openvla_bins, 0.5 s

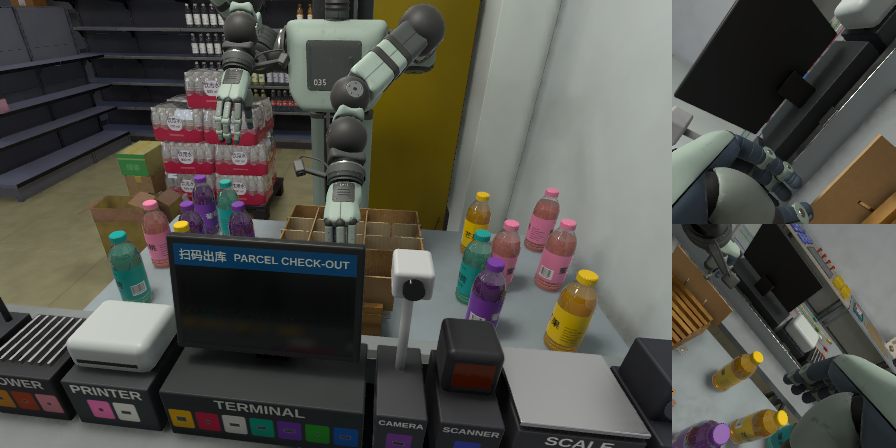R -188 -186 761, 0 87 49, -12 49 -86, 81, tips 13 -10 103, 18 89 104, 3 90 105, -11 90 102. L -1 51 613, -1 94 34, 5 -34 94, 12, tips 13 -27 104, 18 -52 106, 3 -52 105, -10 -52 102. Base. Camera 468, 0 -87 -49

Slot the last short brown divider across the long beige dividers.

128 128 128 128 128 128 255 128 128 128 128 128 128 128 128 128 128 128 128 129 152 138 127 130 130 10 128 125 129 128 133 128 128 132 128 128 132 128 128 128 128
